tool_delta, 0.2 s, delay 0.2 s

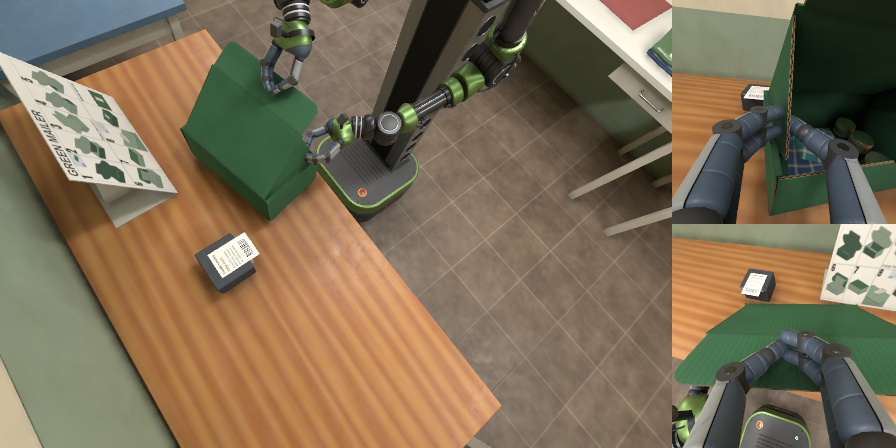R -77 620 551, -40 69 -60, -83 0 56, 0, tips 0 -4 145, 12 5 146, -12 5 146. L 13 754 456, -79 14 -60, -61 0 80, 0, tips 0 8 144, 12 -8 146, -12 -8 146. Base. Camera 934, 11 94 32, 99 -12 0

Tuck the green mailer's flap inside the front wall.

R482499509500502500500t500502499i500499499m500498500 L502500500500500500501t500491495i500507498m500506498 B500500500
